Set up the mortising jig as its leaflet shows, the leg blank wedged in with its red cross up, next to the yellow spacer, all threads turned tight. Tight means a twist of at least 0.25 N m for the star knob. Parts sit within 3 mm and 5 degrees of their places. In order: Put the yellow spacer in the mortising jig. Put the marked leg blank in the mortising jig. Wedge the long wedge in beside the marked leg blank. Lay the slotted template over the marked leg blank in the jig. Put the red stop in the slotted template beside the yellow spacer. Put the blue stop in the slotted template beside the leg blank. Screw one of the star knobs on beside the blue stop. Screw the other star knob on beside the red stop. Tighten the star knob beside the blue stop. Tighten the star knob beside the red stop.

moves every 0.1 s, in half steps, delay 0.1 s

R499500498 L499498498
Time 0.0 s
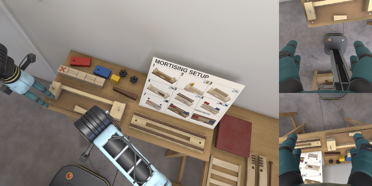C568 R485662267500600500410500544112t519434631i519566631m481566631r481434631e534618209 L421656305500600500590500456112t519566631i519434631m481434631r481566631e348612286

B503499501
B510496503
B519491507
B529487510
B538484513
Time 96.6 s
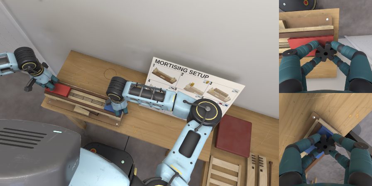C568 R495706308499600499536500407022t519483629i519521630m481515629r481478631e565636279 L412706335500600500407500537023t519518629i519478630m481484629r481522630e351632293

R501498497500534500500 L501498497500534500500t500497499i500514495m500509497r500485495
R501498497500570500500t500509497 L501498497500570500500
R501498497500608500500 L501498497500608500500
R501498497500634500500i500478491m500485494r500523491 L501498497501634502500t500496499i500516494m500510496r500483494
R501498497500648500500m500485493e499512498 L501498497503648501500t500494498i500518493m500512495r500481493
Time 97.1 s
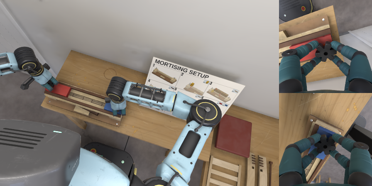C568 R495706308499600499506499400021t519484629i519521630m481515629r481478631e565637279 L412706335500600500423500564023t519518629i519478630m481484629r481522630e351632293

R501498497500654500500 L501498497503654501500t500493498i500521492m500514494r500479492
R501498497500654500500 L499498498500656500500t500493497i500522491m500515493r500478491
R501498497500654500500 L499496498500656500500
R501498497500654500500 L499496498500656500500r500478491
R501498497500656500500 L501496497501656502500
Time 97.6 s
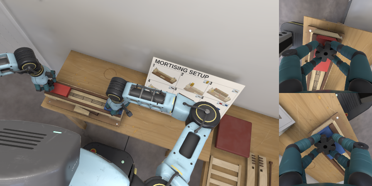C568 R495706308499600500415500447021t519484629i519521630m481515629r481478631e565641278 L412706335500600500521500598022t519517628i519479630m481485629r481521630e351632293

R503498497500656500500e499516496 L501496497501656502500t500494498
R503498497500656500500 L501496497503656501500
R503498497500654500500 L501496497500656500500
R503498497500654500500 L502496499500656500500
R503498497503654501500 L502498499500656500500
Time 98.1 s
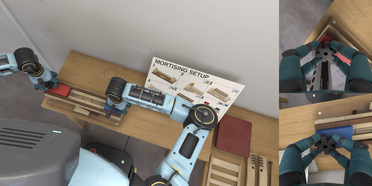C568 R495706308500600500415500553021t519484629i519521630m481515629r481479631e565645277 L412706335500600501597500525022t519517629i519479630m481485629r481521630e351632293

R503500497503656501500e498522494 L502496499500656500500
R503498495502656499500 L501496497500656500500
R503498495500656500500 L501496497500656500500e499496504
R503498495500654500500 L503498497500656500500m500514494
R503498495501654502500t499507498i500483494m500489496r500518494 L503496497500656500500t500495499i500517494m500511496r500483494
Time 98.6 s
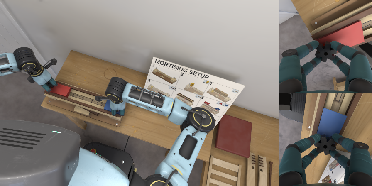C568 R495706308501600500509500600021t519484629i519521630m481515629r481479631e564650276 L412706335500600500565500424022t519517629i519479630m481485629r481521630e351632293

R503500495500654500500t500502499i500494498m500496498r500506498 L503496497500656500500t500498500i500506499m500504499r500494499
R503500495500652500500t500499500i500501500m500501500r500499500e494526494 L503496497500654500500t500501500i500499500m500499500r500501500
R501500496500640500500t500497500i500503500m500503500r500497500 L503498497500642500500t500503500i500497500m500497500r500503500
R501500496502616499500t500495500i500505500m500505500r500496500 L501498497500616500500t500505500i500495500m500495500r500504500
R501500496502546499500t500489501i500508500m500512501r500492500 L501498497500546500500t500510501i500493500m500488501r500507500
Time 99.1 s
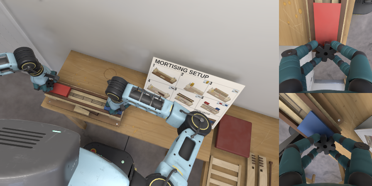C568 R495706308501600499592500538025t519482629i519523631m481517629r481476631e564655274 L412706335500600500462500407025t519518629i519476631m481484629r481524631e351632293

R501498497500472500500t500489501i500507500m500513501r500494500 L501498497500472500500t500512502i500495500m500485502
R501498497500406500500i500503500m500509501r500497500 L501498497500406500500m500485502r500503500
R502498499500368500500t500498501m500504501 L501500497500370500500t500503501m500494501
R502498499501352502500m500500501e506468511 L501500497500352500500m500500501
R501500497499346503500 L501498497500346500500
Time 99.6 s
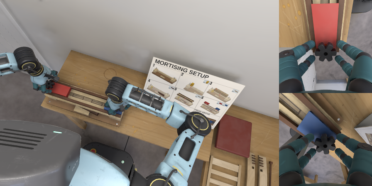C568 R496706308501600500585500552045t519470631i519530631m481530630r481470631e564655274 L412706335500600500477500403044t519531631i519471631m481468631r481530631e351632293

R501498497498344501500 L501498497500344500500m500502500e501494504
R501498497500344500500 L501498497500344500500
R501498497500344500500 L499498498500344500500
R501500497500344500500 L501498497500344500500
R501498497498344501500 L501498497500344500500
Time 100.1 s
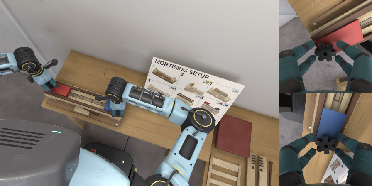C568 R495706308501600500491500600043t519470631i519530631m481529631r481470631e565649276 L412706335500600500577500436043t519530631i519471631m481470631r481530631e351632293

R501498497498344501500 L501498497501344502500
R501498497498344501500 L501498497501344502500
R501498497500344500500e502476508 L501498497500342500500
R501498497500344500500 L501498497502342499500e499500503
R499498498500344500500 L501498497502344499500
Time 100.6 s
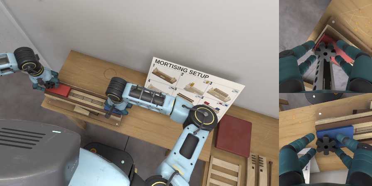C568 R496706308501600500407501535043t519471631i519530631m481529631r481470631e565644277 L412706335500600500591500541043t519530631i519471631m481470631r481530631e351632293

R499498498500344500500 L501496497500344500500
R501500497500344500500 L501498497500344500500
R501500497500344500500 L501498497500344500500
R501498497500344500500 L501498497500344500500
R501498497500344500500e498476507 L501498497500344500500
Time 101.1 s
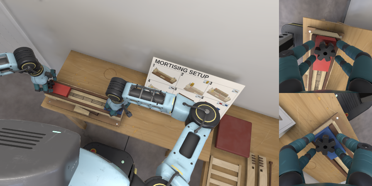C568 R495706308500600500427500432043t519471631i519530631m481529631r481470631e565640278 L412706335500600501503499600043t519530631i519471631m481470631r481530631e351632293

R501498497500346500500t500506500i500495500m500494500r500506500e500480506 L501498497500346500500t500494500i500505500m500506500r500494500e501498504
R501498497500358500500t500512500i500489500m500488500r500512500 L501498497500358500500t500488500i500511500m500512500r500488500
R501498497500378500500i500489500 L501498497500380500500i500511500
R501498497500420500500t499500500i500496500m500495500r500499500 L501498497500420500500t500496499i500506499m500506499r500494499
R501500496500458500500t499502499m500497499r500502499 L501500497500458500500t499492497i500511496m500514495r500489496
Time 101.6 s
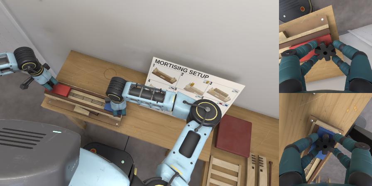C568 R495706308500600500523500403028t519478632i519522631m481522632r481477631e565637279 L412706335500600500415499552028t519522631i519479631m481477632r481521631e351632293

Rt499509497i500492497m500488496r500512496 Lt499486494i500518492m500523491r500481492
R501500497t500516495i500483494m500480492r500522493 Lt500485494i500518492m500523490r500481492
Rt500519493i500478491m500474489r500526490 L501498497i500516494r500483493
Ri500480492r500523491 Li500516494r500484493
Ri500487495r500514494 Lt499491497i500509497m500515494r500491496
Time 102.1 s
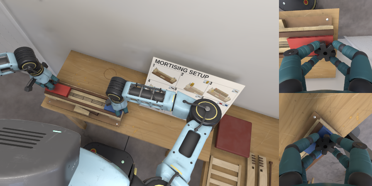C568 R495706308500600500541500409018t520480631i519514629m481521631r481485629e565636279 L412706335500600500407500536022t519521630i519483629m481479631r481516629e351632293

Ri500488495 Lm500515495r500491497
L503496495
hold
Lt500488496i500512496m500518493r500488495
Lt500490497i500509497m500515494r500491496
hold
Lm500515495
Lt499489497i500510497m500516494r500489496
R503498495502518499500 L501496496502518499500t499487496i500514495m500520493r500486495
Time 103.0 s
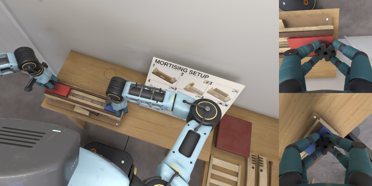C568 R495706308500600500540500409018t520480631i519514629m481521631r481485629e565636279 L412706335500600500407500536023t519522630i519483629m481479630r481517629e351632293

R503498497502552499500 L501496496502552499500t500485495i500516494m500522491r500483493
R503498497500592500500e498506501 L503496495500592500500t500485495
R503498497500624500500t498516494r501513495 L503496495500624500500t500487496i500513495m500520492r500486495
R503498497501644502500 L503496495501644502500t500485495i500516494m500522491r500484494
R503498497501654502500 L503496495501654502500
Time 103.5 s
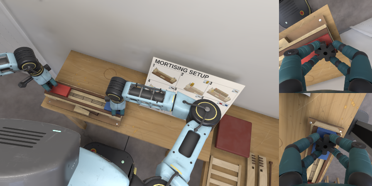C568 R495706308500600500491500400018t520480631i519514629m481521631r481485629e565637279 L412706335500600500436500577022t519521630i519483629m481479630r481517629e351632293

R503498497501656502500e501516496 L503496495501656502500r500484493
R503498497500658500500 L503496495500656500500i500515494
R503498497500658500500i501488496m501474489r501513495 L501496496500656500500
R503498497500658500500 L501496496500658500500
R503498497500658500500e501520496 L501496496502658499500
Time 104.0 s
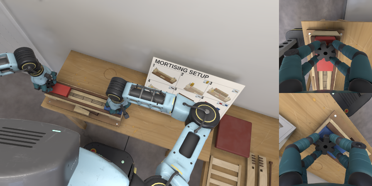C568 R495706308500600500407500464018t520480631i519515629m481521631r481485629e565641278 L412706335500600500541500591022t520521630i519483629m481479630r481517629e351632293

R503498497500658500500 L501496496502658499500e499496503
R503498497501658502500 L501496496502656499500
R503498497501658502500 L503496497503656501500
R503498497500658500500 L503496497501656502500
R503498497500658500500e498526494 L501496497501656502500
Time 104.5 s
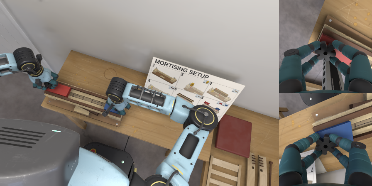C568 R495706308500600501427499568018t520480631i519515629m481521631r481485629e565645276 L412706335501600501600499503022t520521630i519483629m481479630r481516629e350632293

R503500497500658500500 L501496497500656500500
R503498497502656499500i501488495m501474488r501512495 L501496497500656500500
R503498495500656500500e496522495 L501496497500656500500
R503498495501656502500 L503496497500656500500e501494504
R503498495501656502500t499508497i501494498m501486495r501506498 L503496497500656500500t499493498i500508497m500512496r500492497
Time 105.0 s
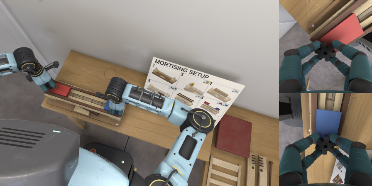C568 R495706308501600500530499596018t520480631i519515629m481521631r481485629e565651275 L412706335500600500547500412022t520521630i519483629m481479630r481516629e350632293

R503500495501656502500t500501500i500500501m500500501r500501500 L503496497500658500500t500501500i500499500m500501500r500501500
R503500495500648500500t500498500i500502500m500502500r500498500 L503496497501650502500t500502500i500498500m500498500r500502500
R503500495500634500500t500496500i500504500m500504500r500496500 L503498497501634502500t500504500i500496500m500496500r500504500
Rt499491500i500511500m500508499r500488500 Lt500507501i500491501m500494500r500509501
R503500495500510500500t499491500i500515501m500508499r500486501 L501498497500508500500t499507501i500490501m500493500r500511501
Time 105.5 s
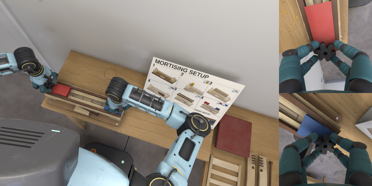C568 R495706308500600500597500522024t520476631i519517629m481524631r481482630e563656273 L412706335500600500447500415029t520524630i519479630m481475631r481521630e351632293

R501500497500436500500t499493500i500516502m500504500r500488501 L499498498500436500500t499504500i500492501m500496500r500510501
R499498498500384500500t499499500i500510501r500495501e506476513 L499498498500384500500t499501500i500496501r500505501
R500498500500358500500i500502501e506482511 L499500498500358500500r500501500e500498500
R499498498500348500500i500498500e509466514 L501500497500348500500r500499500
R501498497500344500500 L501498497502344499500
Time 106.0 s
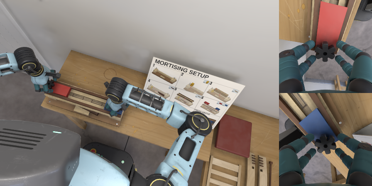C568 R495706308500600500572500570046t519470631i519532631m481530631r481470631e564655274 L412706335500600500498500400043t519530631i519470631m481471631r481530631e351632293

R503498497500344500500 L501498496502344499500
R503498497500344500500 L501498496502344499500
R501498497500344500500 L501498497500344500500
R501498497500344500500e501474508 L501498497500344500500
R499498498500344500500 L501498497500344500500
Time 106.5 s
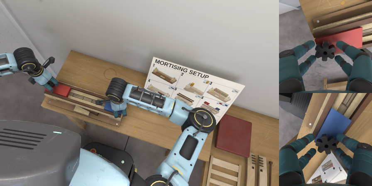C568 R495706308500600501469499595044t519470631i519530631m481530631r481470631e565649275 L412706334500600500589500455043t518529631i519470631m481471631r481529631e351632293

R501498497499344498500 L501498497500344500500
R501498497499344498500 L501498497500344500500
R501498497499344498500e499474509 L501498497500344500500
R501500497500344500500 L501498497502344499500
R502500499500344500500 L501498497500344500500
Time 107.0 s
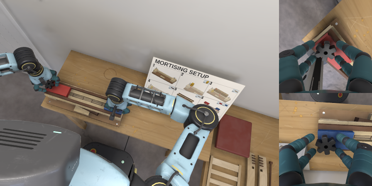C568 R495706308500600501401500513044t519470631i519530631m481530631r481470631e565644277 L412706335500600500580500560043t518529631i519470631m481471631r481529631e351632293

R501498497500344500500 L501500497500344500500
R501498497499344498500 L501498497500344500500
R501498497499344498500e496476508 L501498497500344500500
R501498497499344498500 L501498497500344500500
R501498497500344500500 L501498497499344498500
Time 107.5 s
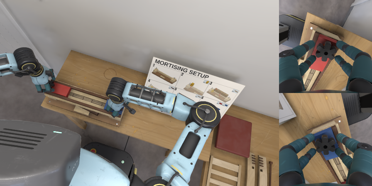C568 R496706308500600500444500417044t519470631i519530631m481530631r481470631e565640278 L412706334500600500481500598043t518529631i519470631m481471631r481529631e350632293

R501498497500352500500t500512500i500488500m500488500r500512500 L501500497499352498500t500488500i500512500m500511500r500489500
R501500497500366500500 L501500497500366500500
R501500497502398499500t500505500i500495500m500495500r500505500 L501498497500398500500t500499500i500503499m500502500r500498500
R501500497500440500500t500501499i500496499m500495498r500507498 L501498497500440500500t500495498i500508497m500509497r500491497
Rt500506497i500487495m500487494r500516494 Lt500489495i500518493m500518493r500482493
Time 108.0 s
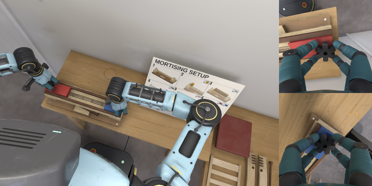C568 R495706308500600500535500406027t519480631i519523631m481521631r481476632e565637279 L412706335500600500409500542030t519524631i519477631m481476631r481524631e350632293

R501498497500492500500t500512495i500478491m500478491r500524490 L501498497500492500500t500484494i500523491m500524491r500476491
Lt500487495
Rt500506498i500483494m500488496r500520493
Rt500507497i500481492m500487494r500522491 Li500520492
Rt500506498i500483494m500489495r500520493
Rt500503499i500487496m500492497r500516495
Ri500487495
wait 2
R501496497500536500500 L501496497500534500500
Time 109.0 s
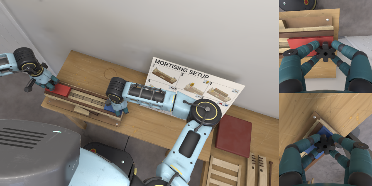C568 R495706308500600500541500409022t519483629i519521630m481515629r481477631e565636279 L412706335500600500407500536024t519520629i519480630m481479630r481522630e350632293

R501496497500572500500 L501496497500572500500
R501496497500612500500 L501496497500612500500
R501496497501636502500t500505499i500485495m500491497r500518494 L501496497501636502500
R501496497501650502500t500506498i500483494m500488495r500520493e503516495 L501496497501650502500
R501496497500656500500t500508497i500481492m500486494r500522491 L501496497501654502500
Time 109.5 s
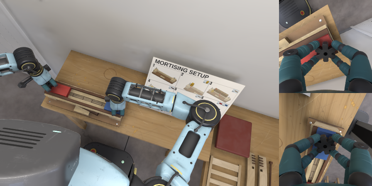C568 R495706308500600500490500400022t519483629i519521630m481516629r481477631e565639278 L412706335501600500437500577023t520520629i519480630m481479630r481521630e350632293

R501496497500656500500i500479492m500484493r500523491 L501496497500656500500
R501496497500656500500 L501496497500656500500
R501496497500656500500e501518496 L501496497500656500500
R501496497500656500500m500485493 L503496497503656501500
R503496497501656502500 L503496497503656501500
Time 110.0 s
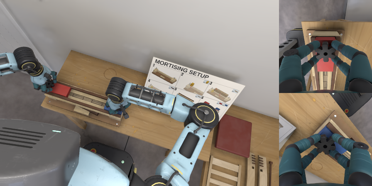C568 R495706308500600500407500464021t519483629i519520630m481515629r481478631e565643277 L412706335500600499541500591022t520519629i519481630m481479630r481521630e351633293

R503496497501656502500e500520494 L503496497502656499500
R503496497501656502500 L503496497500656500500
R503496497500656500500 L503496497500656500500
R503496497500656500500e498520494 L503496497501658502500
R503496497500658500500i500479491 L503496497503658501500
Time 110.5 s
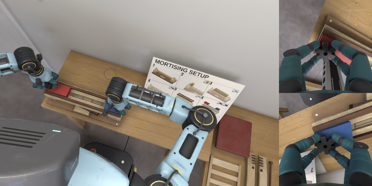C568 R495706308500600500427500568021t519483629i519521630m481515629r481478631e565647276 L412707335500600500600500504022t520519629i519481630m481479630r481521630e351633293

R503496497501658502500 L503496495500656500500
R503496497501656502500 L503496495500656500500
R503496497501656502500r500523490e498522492 L503496495500656500500
R503496495500656500500t500506498i500484494m500489495r500518493 L503496495500656500500m500521492r500479492
R503496495500656500500t500502499i500495498m500496498r500506498 L501496496500656500500t499494498i500512495m500515495r500485495
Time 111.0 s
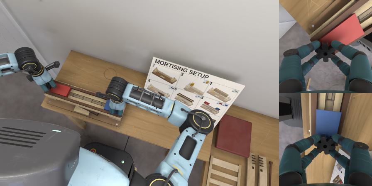C568 R495706308500600500529500596021t519483629i519520630m481515629r481478631e564653274 L412707335499600500547500412021t520519629i519482630m481479630r481521630e351633293

R503496495500654500500t500499500i500501500m500501500r500499500 L501496496500654500500t499503500i500499499m500502499r500498499
R503496495502642499500t500497500i500503500m500503500r500497500 L501498496500642500500t499510502i500490501m500493501r500507501
R503498495502616499500t500495500i500505500m500505500r500496500 L501498496500616500500t499510502i500489501m500492501r500508501
R501500496502546499500t500491501i500508500m500512501r500493500 L501498497500546500500t499508501i500490501m500492500r500508500
R499500498500472500500t500490501m500513501r500495500e502490506 L502498499500472500500t500503500i500495500m500496500r500504500
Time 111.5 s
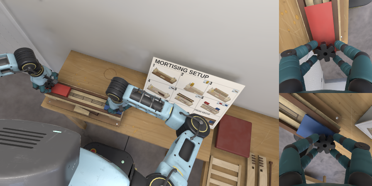C568 R496706308500600500597500523029t519479629i519524630m481519629r481474631e563658272 L412706334500600501447500415037t519527631i519475631m481474631r481526631e351633293

R500500500500406500500t500492501i500503500m500509501r500498500 L502498499500406500500i500499500m500499500r500501500e499496504
R502498499500368500500t500497501i500501501m500504501 L501498497500368500500t500499500
R501498497500352500500t500500501 L501498497500350500500
R501498496500346500500 L501498497500346500500
R501500497500344500500 L501500497502344499500
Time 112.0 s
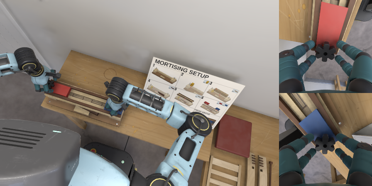C568 R495706308500600501572500570044t519469631i519530631m481530631r481470631e564655273 L412706335500600500499500400043t519530631i519470631m481470631r481530631e351633293

R502498499500344500500 L499498498502344499500
R502498499500344500500e506470511 L501498497502344499500
R501498497500344500500 L501498497499344498500
R501498497500344500500 L501498497500344500500e499498503
R501498497500344500500 L501498497500344500500
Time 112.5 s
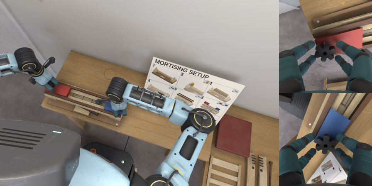C568 R495706308500600500469499595044t519470631i519530631m481530631r481470631e565649275 L412707335500600500589500455043t518529631i519470631m481470631r481530631e351633293

R501500497499344498500 L501498497500344500500
R501500497502344499500 L501500496500344500500
R501500497502344499500 L501498497502344499500
R501498497500344500500 L501498497502344499500
R501498497499344498500e501476508 L501498497500344500500
